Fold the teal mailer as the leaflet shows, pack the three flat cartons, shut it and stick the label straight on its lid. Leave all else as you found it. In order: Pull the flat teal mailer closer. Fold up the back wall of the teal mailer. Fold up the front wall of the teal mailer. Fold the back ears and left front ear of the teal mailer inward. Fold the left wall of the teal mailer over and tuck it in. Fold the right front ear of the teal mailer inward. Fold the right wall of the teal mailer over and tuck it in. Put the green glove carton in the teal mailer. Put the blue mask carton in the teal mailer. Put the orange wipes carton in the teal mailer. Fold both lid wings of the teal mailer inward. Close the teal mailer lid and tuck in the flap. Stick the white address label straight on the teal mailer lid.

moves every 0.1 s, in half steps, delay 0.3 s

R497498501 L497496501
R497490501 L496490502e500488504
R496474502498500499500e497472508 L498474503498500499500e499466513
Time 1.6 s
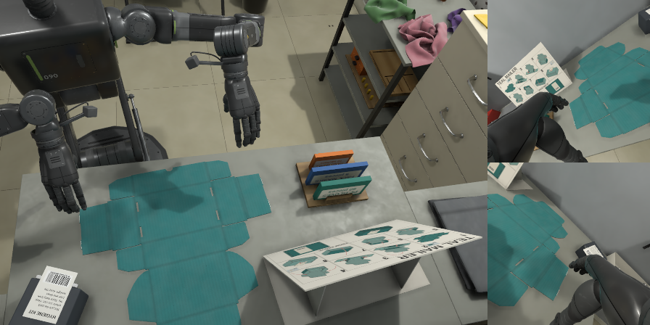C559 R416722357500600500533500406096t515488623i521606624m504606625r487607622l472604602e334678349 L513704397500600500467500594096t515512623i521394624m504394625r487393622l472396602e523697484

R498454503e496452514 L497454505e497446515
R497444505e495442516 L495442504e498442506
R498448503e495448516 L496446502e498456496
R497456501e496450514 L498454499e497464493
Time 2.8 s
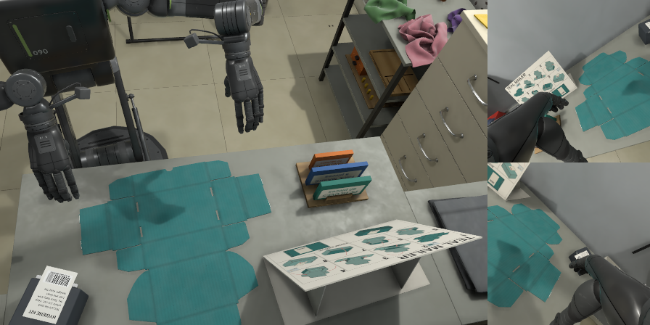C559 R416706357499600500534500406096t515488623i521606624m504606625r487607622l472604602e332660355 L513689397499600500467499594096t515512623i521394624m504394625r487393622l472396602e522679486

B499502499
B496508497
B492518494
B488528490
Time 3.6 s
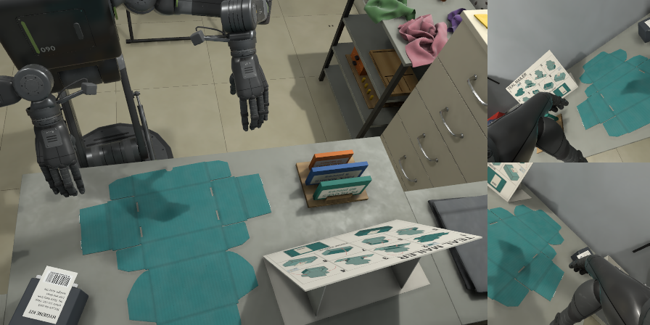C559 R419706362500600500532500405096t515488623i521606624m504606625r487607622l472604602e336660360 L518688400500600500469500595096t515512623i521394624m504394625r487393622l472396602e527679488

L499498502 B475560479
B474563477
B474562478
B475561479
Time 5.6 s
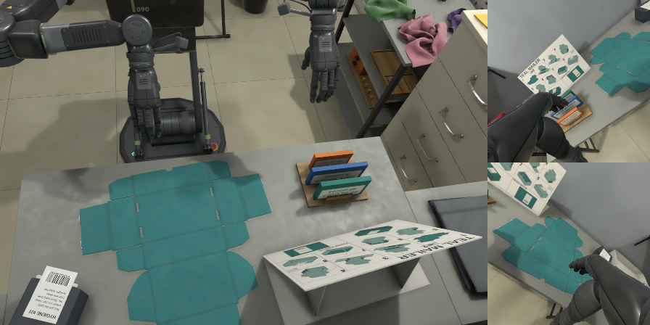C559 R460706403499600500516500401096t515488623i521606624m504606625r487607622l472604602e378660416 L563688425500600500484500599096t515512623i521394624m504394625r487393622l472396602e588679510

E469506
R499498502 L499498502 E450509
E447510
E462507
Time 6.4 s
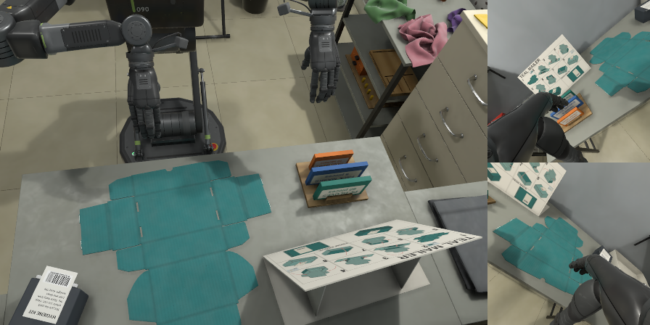C559 R460706403499600500516500401096t515488623i521606624m504606625r487607622l472604602e378660416 L563688425500600500484500599096t515512623i521394624m504394625r487393622l472396602e588679511

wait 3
R500500502502500498500
R502502502505502495500
R505506505510502491500
R509510506514504488500e494504501
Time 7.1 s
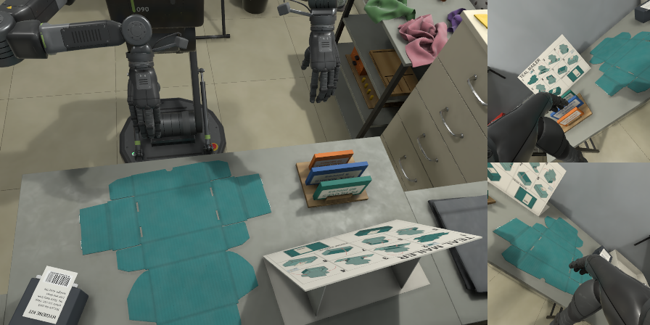C559 R460706403500600501516501401096t515488623i521606624m504606625r487607622l472604602e378660416 L563688425500600500484500599096t515512623i521394624m504394625r487393622l472396602e588679511

R515512507519506483500e494504501
R519512509524508478500e489508502
R523514510529510472500e489516502
R529510511534514467500e483516503
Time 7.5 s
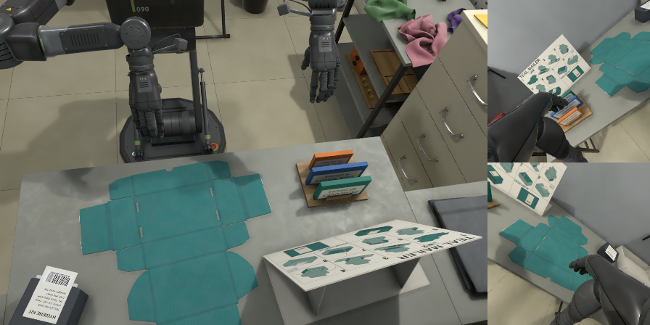C559 R462708404506600508514507401096t515488623i521606624m504606625r487607622l472604602e377661416 L563688425500600500484500599096t515512623i521394624m504394625r487393622l472396602e588679511

R531508509538518464500e483520503
R536498506543520458500e481522505
R538492500546524455500e481524505
R538482490549530449500e479526507
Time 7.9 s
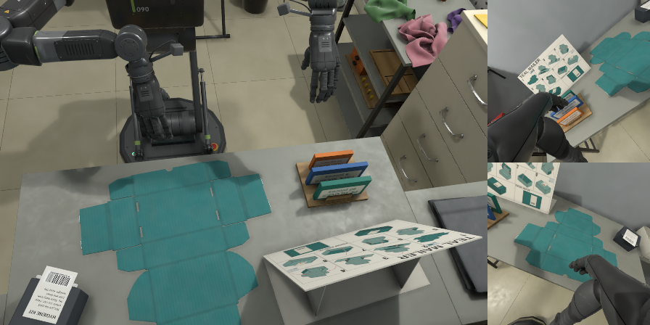C559 R469710407527592527509526404096t515488623i521606624m504606625r487607622l472604602e374663417 L563688425500600500484500599096t515512623i521394624m504394625r487393622l472396602e588679511

R538472480554536444500e470528509
R534460465554540440500e470528511
R525450445557546436500e472528512
R514442425559552435500e469528513
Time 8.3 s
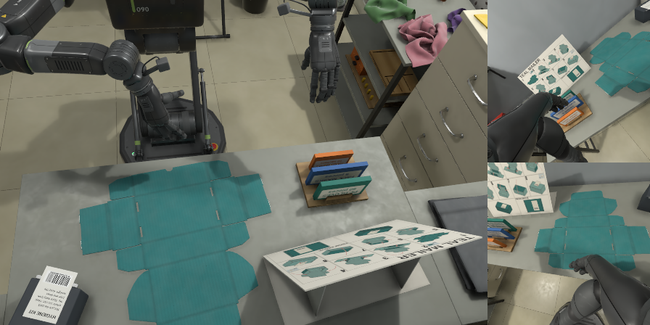C559 R480706406565561547505557418096t515488623i521606624m504606625r487607622l472604602e369669418 L563688425500600500484500599096t515512623i521394624m504394625r487393622l472396602e588679511

R498436402564558431500e469530515
R477430379567564426500e471530516
R454428359570570422500e473526516
R430434345576574419500e477526515
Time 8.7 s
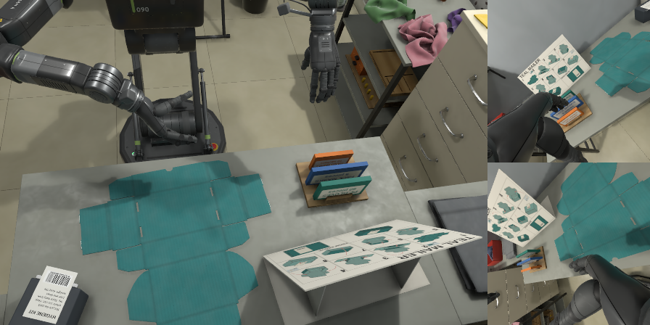C559 R485695394592514536511580441096t515488623i521606624m504606625r487607622l472604602e365674420 L563688425500600500484500599096t515512623i521394624m504394625r487393622l472396602e588679511

R413440342581572416500e484520512
R406452355583566416500
R413462376582558418500
R429474401582548418500
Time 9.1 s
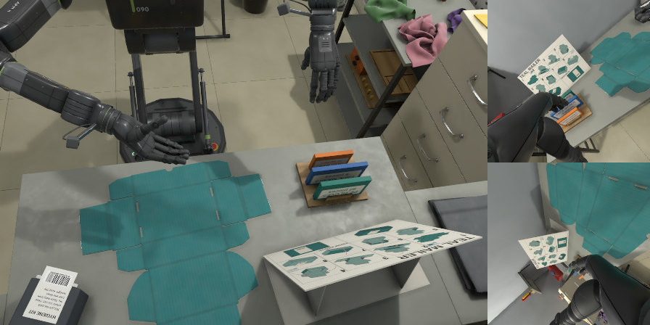C559 R472678359583452473543587477096t515488623i521606624m504606625r487607622l472604602e359680424 L563688425500600500484500599096t515512623i521394624m504394625r487393622l472396602e588679511

R448482423582538420500
R464490437582532422500e520492489
R476498451579526424500e525488486
R482508463577524426500e524490488
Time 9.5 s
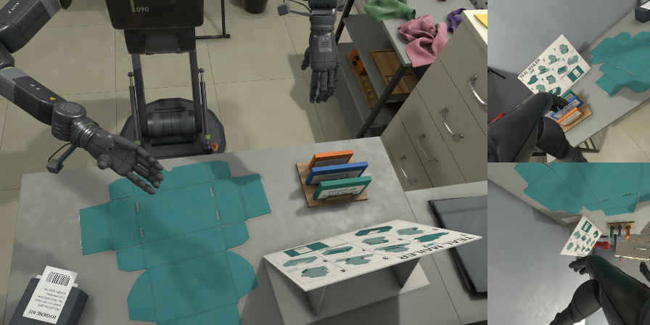C559 R457673336539447425578563497096t515488623i521606624m504606625r487607622l472604602e359680424 L563688425500600500484500599096t515512623i521394624m504394625r487393622l472396602e588679511

R486514471577526427500
R489522478576526429500
R492528487576526433500
R493536495573528437500
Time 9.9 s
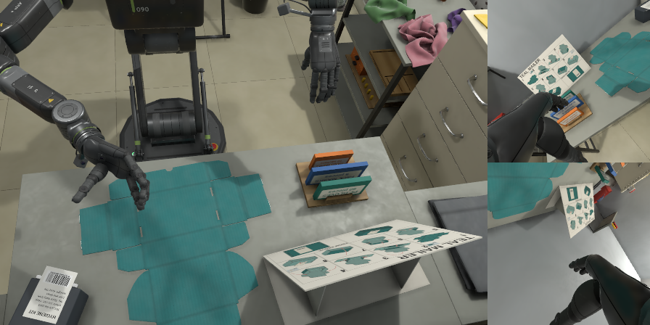C559 R450675325504485401599514501096t515488623i521606624m504606625r487607622l472604602e363678421 L563688425500600500484500599096t515512623i521394624m504394625r487393622l472396602e588679511

R495536503573530441500e520484491
R494542509572530447500e520486491
R491538515569532451500e515482492
R487542520568532456500e511486496
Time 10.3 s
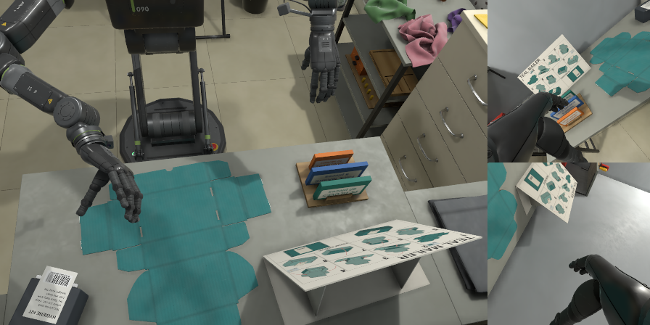C559 R449685323490544411592470474096t515488623i521606624m504606625r487607622l472604602e369675419 L563688425500600500484500599096t515512623i521394624m504394625r487393622l472396602e588679511

R476540522565534462500
R466538525564536470500
R451540526560538478500
R443536525555534485500
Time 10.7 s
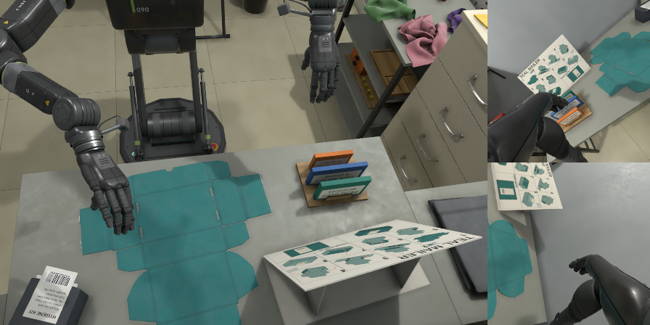C559 R446695328493582444571464439096t515488623i521606624m504606625r487607622l472604602e371673418 L563688425500600500484500599096t515512623i521394624m504394625r487393622l472396602e588679511

R437532524548530492500
R440526522541526495500
R444520521535522498500
R450516522531518499500
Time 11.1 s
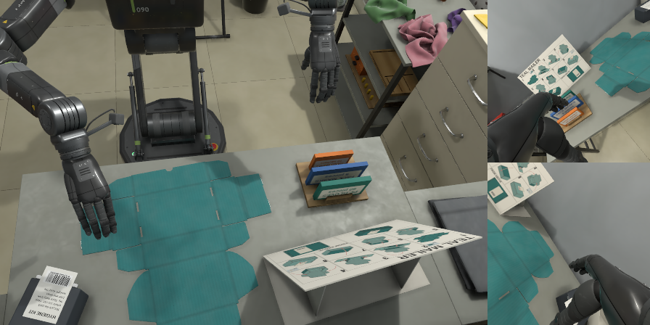C559 R438703333496597477551483416096t515488623i521606624m504606625r487607622l472604602e371673418 L563688425500600500484500599096t515512623i521394624m504394625r487393622l472396602e588679511

R458512519524514500500
R467508515518512501500
R476506512512508500500
R487502508508504499500
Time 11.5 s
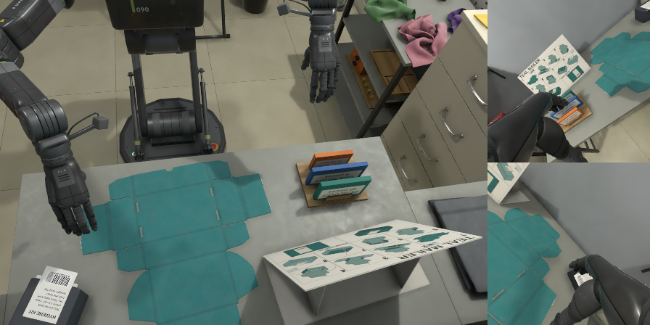C559 R426708339496600503537505407096t515488623i521606624m504606625r487607622l472604602e368672419 L563688425500600500484500599096t515512623i521394624m504394625r487393622l472396602e588679511

R491500505
hold
hold
hold
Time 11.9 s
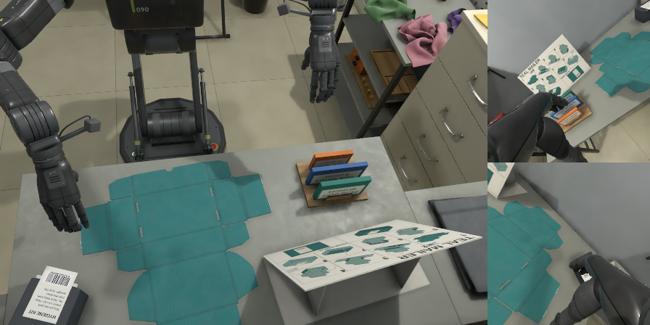C559 R423709341497599510533511406096t515488623i521606624m504606625r487607622l472604602e368672419 L563688425500600500484500599096t515512623i521394624m504394625r487393622l472396602e588679511

hold
hold
R497496504
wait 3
R499520496 L483522469502502500500
R500542488 L468546434504504501500
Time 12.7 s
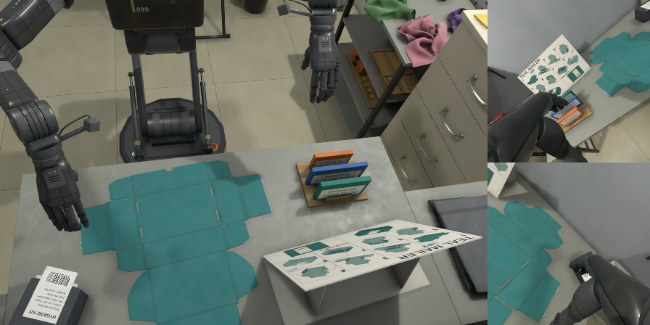C559 R423708341497599510533511406096t515488623i521606624m504606625r487607622l472604602e368672419 L563688425500600500484500599096t515512623i521394624m504394625r487393622l472396602e588679511

R503558484 L456562412504506501500
R503556482 L458560412504506499500
R500554486 L457560416502508498500
R500552488 L459558418502508498500
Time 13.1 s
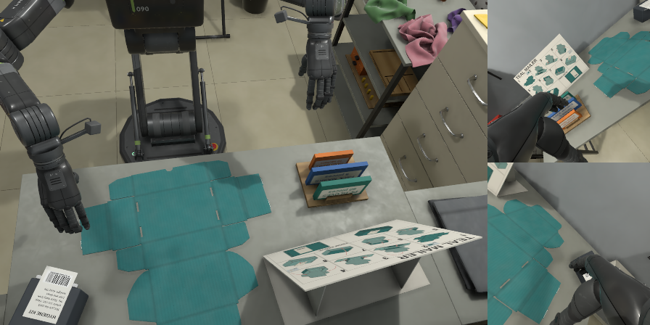C559 R423714340497599510533511406096t515488623i521606624m504606625r487607622l472604602e369675418 L560694417499600502486498599096t515512623i521394624m504394625r487393622l472396602e585688497

R502552488 L459560416502506500500
R502554488 L459562414502506500500
R502552490 L457562414502506500500
R501546494 L459560416502506498500
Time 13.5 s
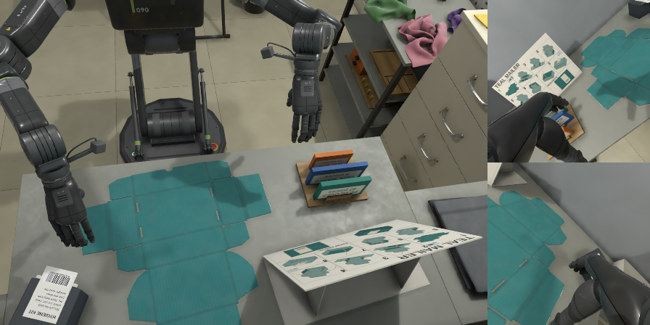C559 R424724336496599510534511406096t515488623i521606624m504606625r487607622l472604602e372679418 L552705401500600505491495599096t515512623i521394624m504394625r487393622l472396602e579695485

R500540498 L461560417502506498500
R500538502 L461562415502506500500
R499536504 L461562417502506500500
R497534504 L462562421502506500500
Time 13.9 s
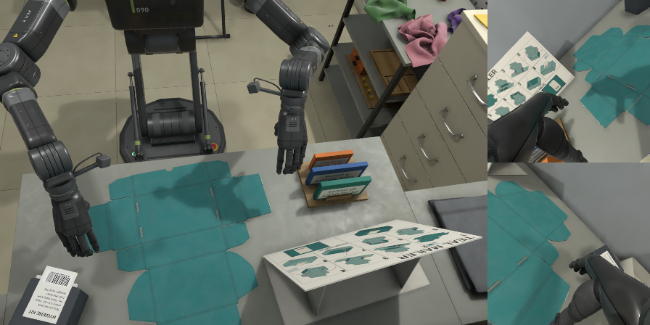C559 R425735334496599510533511406096t515488623i521606624m504606625r487607622l472604602e375685418 L543720382500600508495492600096t515512623i521394624m504394625r487393622l472396602e567702468

R497528506 L469564440
R499520506 L480568464500502500500
R499510504 L492562489
R499508504 L500552502
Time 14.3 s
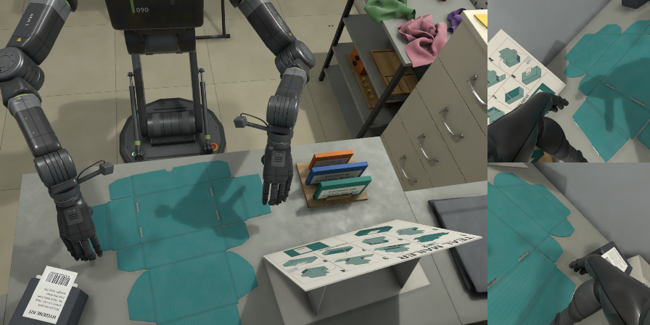C559 R424743334497599510534511406096t515488623i521606624m504606625r487607622l472604602e376688419 L536732366500599511500489599096t515512623i521394624m504394625r487393622l472396602e555704457

R499506504 L501538506
R499506504 L499524504
R500504502 L498510502
hold
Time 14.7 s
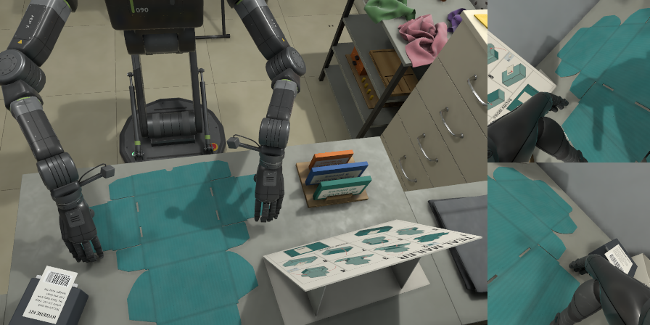C559 R424746334497599510533511406096t515488623i521606624m504606625r487607622l472604602e376689419 L534743363500599511500489599096t515512623i521394624m504394625r487393622l472396602e552707457

R500500502
hold
hold
hold
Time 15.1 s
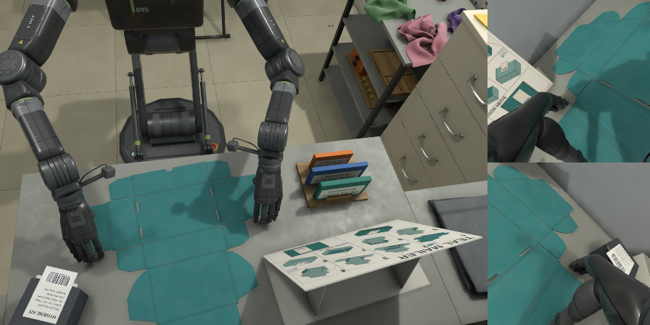C559 R424747335497599510533510406096t515488623i521606624m504606625r487607622l472604602e376690419 L533747363500599511500489599096t515512623i521394624m504394625r487393622l472396602e552708457

Rm500501500
L501496504
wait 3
Rm500502500
L498500502
L498504502
L500506502
R500498502500500500500 L500498502
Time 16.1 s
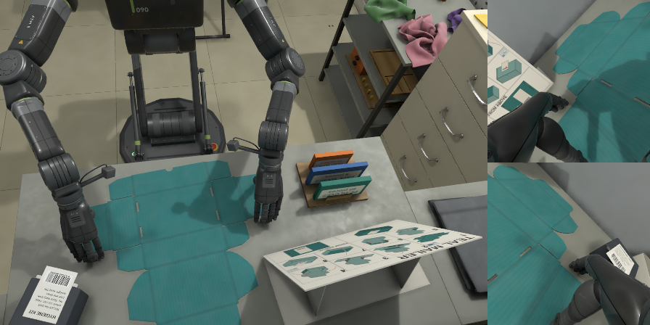C559 R425747334497599510533510406096t515488623i521606624m504606625r487607622l472604602e376690419 L534747363500599511500489599096t515512623i521394624m504394625r487393622l472396602e552708458

hold
hold
hold
hold
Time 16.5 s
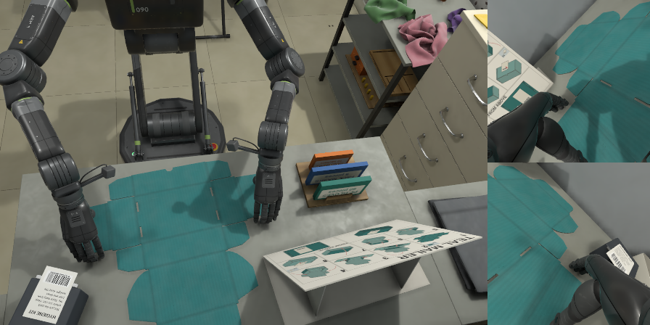C559 R424747335497599509533510406096t515488623i521606624m504607625r487607622l472604602e376690419 L534747363500599510500490599096t515512623i521394624m504394625r487393622l472396602e552709458

hold
R499498508 L499498508
R496500513 L498500514
R495500519 L497500516
R494500521m501498501 L495500517
R493500529 L494500523
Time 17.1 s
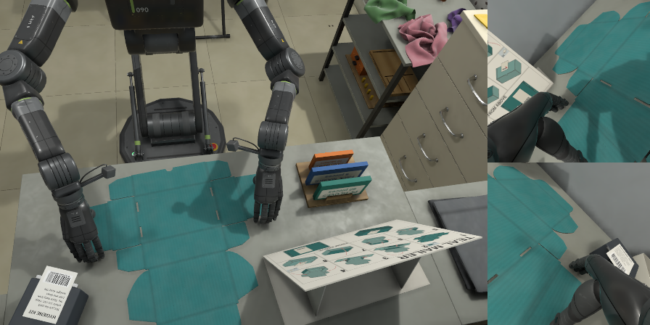C559 R425747335497600509534510406096t515488623i521606624m504607625r487607622l472604602e376690419 L534747363500599510500490599096t515512623i521394624m504393625r487393622l472396602e552709458

R492500539 L493500531
R488502551m500497500 L492500539
R486500561 L490500547m500502501
R485500566 L490500551
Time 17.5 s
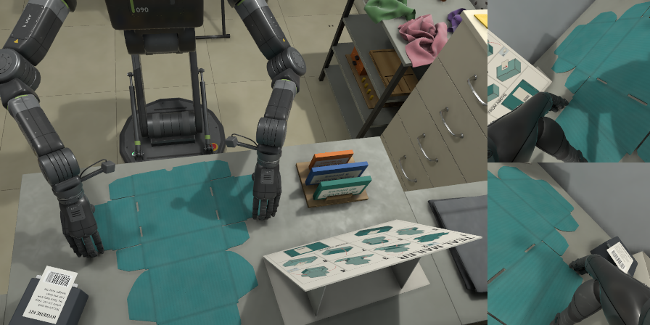C559 R423747340497600509533510406096t515488623i521606624m505608625r487607622l472604602e368691422 L533747367500599510500490599096t515512623i521394624m504392625r487393622l472396602e555711462

R485500566m499497501 L488500551
R485500564 L488500551
R485500564e455494525 L490500551m500503500
R485500566 L489500553
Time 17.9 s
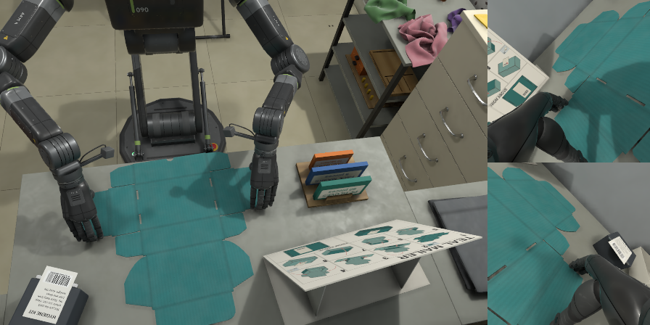C559 R421747351497600509533509406096t515488623i521606624m504607625r487607622l472604602e358692427 L531747376500600510500490600096t515512623i521394624m504392625r487393622l472396602e559713469

R485500566m500498500 L488500551
R485500564 L488500551
R486500563 L488500547
R489500553 L491500541m501502501
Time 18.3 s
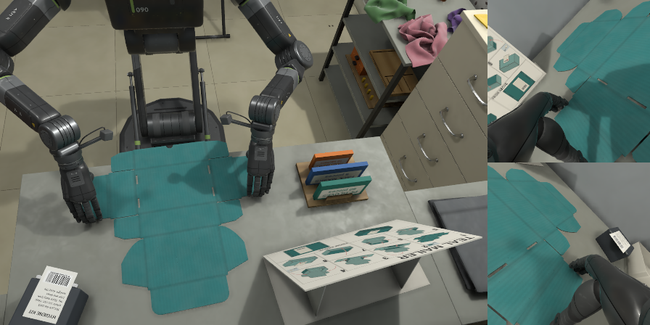C559 R418747362497600509533509406096t515488623i521606624m504606626r487607622l472604602e351692432 L529747385500600510500490600096t515512623i521394624m504394625r487393622l472396602e562715474

R493500543 L493500533
R496500526 L497500520
hold
Rm501499500
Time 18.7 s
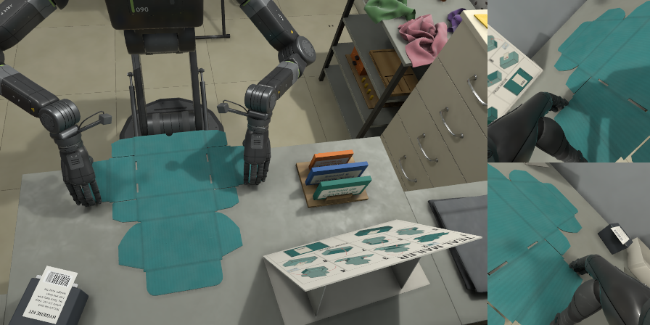C559 R415747375497600509533509406096t515488623i521606624m504606625r487607622l472604602e342691438 L526747395500600510500490600096t515512623i521394624m504394625r487393622l472396602e566716481

hold
Rm501499501
R498484498t500505501i500495501m500493500r500494500l500496502 L498490498m500502500
R495454491t500511501i500489501m500488500r500489500l500492504 L495470493500502500500
R493426483502500498500t500507502i500496501m500496500r500493500l500495503 L473460493498504500500
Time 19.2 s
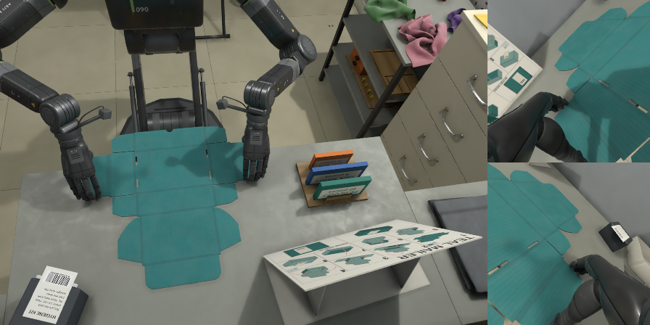C559 R415747377497600509533510406096t515488623i521606624m504606625r487607622l472604602e342691439 L526747397500600510500490600096t515512623i521394624m504394625r487393622l472396602e566716481

R492414476508502491500t500518502i500491501m500495500r500495500l500496502 L437472504494508499500m500499500
R492426474513504484500t500502500i500498500m500498500r500498500l500503499e499468492 L408490515490510498500m500498500
R492444474518506477500t500504500i500497500r500498500l500499501 L395498521490512498500
R494460477521506473500t501517500i500491501m500493500r500499500l500498501 L397500522490512498500
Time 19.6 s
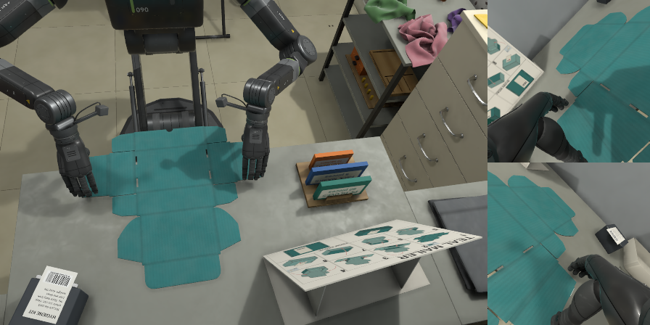C559 R414740376497599510533510406086t515496625i521598625m504597625r488598622l472598606e342689438 L524743395500600510501490600096t515512623i521394624m504395625r487393622l472396602e565715479

R496468477521508471500t500497499i500501500m500499500l501498501 L397502522490512496500
R496468475521508471500t500506500i500496500m500497500l500499500 L399500522490512498500e456522472
R496470477521508469500t499488498i500505499m500503500 L397500522490512498500e454520470
R495470479521508469500 L401502520490512498500
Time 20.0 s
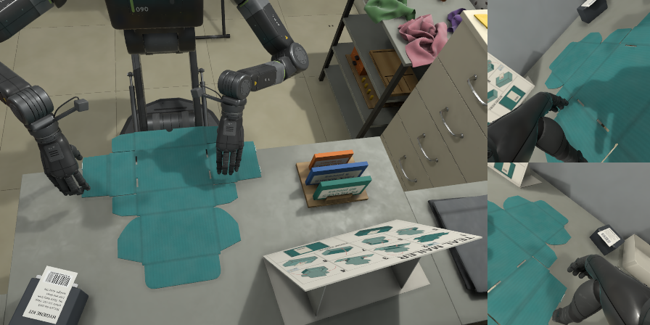C559 R413728371512597521532516407071t515507626i521592626m504593625r488595622l472597606e342684437 L505742399502600503509497600096t515512623i521394624m504394625r487393622l472396602e558719475

R495470479521508471500t500492499 L403506521490512498500
R498472477523508471500 L424514518492510499500
R501478480523508471500 L460528512
R505484481521508471500 L489532506494502501500
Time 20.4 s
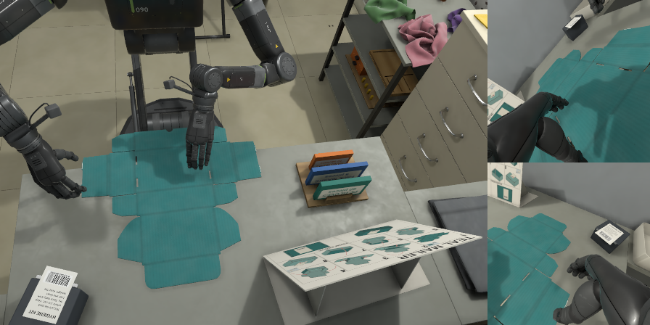C559 R413721366536586535531525408077t515501625i521594626m504594625r488595622l472595606e344685435 L482743403504600495518504598096t515512623i521394624m504394625r487393622l472396602e546725468

R509488483521508471500 L499520506488500500500
R511492484523508471500 L501510506478500498500
R512498486523508471500 L501510508468500497500
R514502486521508471500 L502512511464500498500
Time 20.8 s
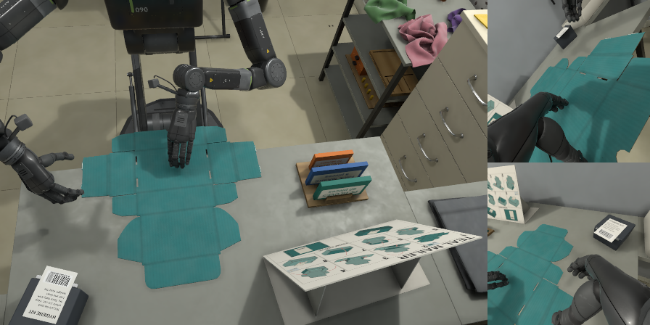C559 R414717362552573544532531411080t515499625i521594626m504594625r488595622l472596606e347686433 L474747404504600491521508597096t515512623i521394624m504394625r487393622l472396602e543728469

R518506487521508471500 L500510510464500496500
R520506487523508471500 L501510508464500494500
R520508487523508471500 L501510508464500494500
R520508487521508471500 L501510508464500494500e508514540
